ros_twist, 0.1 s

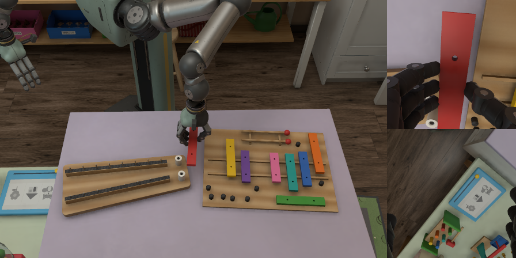R 484 41 204, 0 0 -100, 0 100 0, 126, tips 0 -75 145, 23 74 147, 0 74 147, -23 74 147. L 176 612 100, 7 0 -100, -69 72 -4, 25, tips 0 23 145, 23 -20 147, 0 -20 147, -23 -20 146. Base. Camera 750 1221 1210, -43 -45 -79, -73 68 1

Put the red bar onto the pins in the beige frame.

right_twist: {linear: {x: 0.000, y: 0.000, z: 0.000}, angular: {x: 0.00, y: 0.00, z: 0.00}}
right_gripper: {position: 0.126}
right_thumb: {thumb_x: 0.000, thumb_y: 0.000, thumb_z: 0.000}
right_index: {index_x: 0.000, index_y: 0.000, index_z: 0.000}
right_middle: {middle_x: 0.000, middle_y: 0.000, middle_z: 0.000}
right_ring: {ring_x: 0.000, ring_y: 0.000, ring_z: 0.000}
left_twist: {linear: {x: 0.212, y: -0.102, z: 0.006}, angular: {x: -0.02, y: 0.04, z: 0.11}}
left_gripper: {position: 0.011}
left_thumb: {thumb_x: 0.000, thumb_y: 0.000, thumb_z: 0.000}
left_index: {index_x: 0.000, index_y: 0.000, index_z: 0.000}
left_middle: {middle_x: 0.000, middle_y: 0.000, middle_z: 0.000}
left_ring: {ring_x: 0.000, ring_y: 0.000, ring_z: 0.000}
cmd_vel: {linear: {x: 0.000, y: 0.000}, angular: {z: 0.00}}
